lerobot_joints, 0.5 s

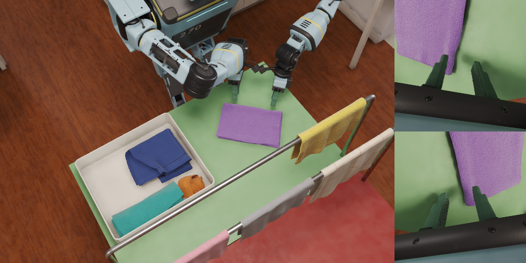R joints 109 -11 -118 112 66 -91 80, 311 31 830, 38 -23 -90, 66 -61 43, 41. L joints 96 52 -103 123 57 -51 -55, 415 147 827, 23 -36 -91, -66 63 -41, 40. Torso joints 444. Base. Camera 1149 -576 2372, -44 22 -87, 51 86 -4
{"right_j1.pos": 108.6, "right_j2.pos": -10.5, "right_j3.pos": -117.7, "right_j4.pos": 111.6, "right_j5.pos": 66.0, "right_j6.pos": -90.9, "right_j7.pos": 79.8, "right_grip.pos": 37, "left_j1.pos": 95.6, "left_j2.pos": 52.2, "left_j3.pos": -102.8, "left_j4.pos": 123.2, "left_j5.pos": 56.8, "left_j6.pos": -51.1, "left_j7.pos": -55.0, "left_grip.pos": 37, "t1.pos": 444.0, "forward.pos": 0.0, "left.pos": 0.0, "turn_left.pos": 0.0}

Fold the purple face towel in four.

{"right_j1.pos": 117.5, "right_j2.pos": 4.2, "right_j3.pos": -115.7, "right_j4.pos": 122.0, "right_j5.pos": 64.1, "right_j6.pos": -78.9, "right_j7.pos": 59.9, "right_grip.pos": 41, "left_j1.pos": 100.1, "left_j2.pos": 47.9, "left_j3.pos": -98.3, "left_j4.pos": 125.5, "left_j5.pos": 62.8, "left_j6.pos": -63.5, "left_j7.pos": -36.0, "left_grip.pos": 43, "t1.pos": 443.0, "forward.pos": 0.0, "left.pos": -0.2, "turn_left.pos": 0.0}
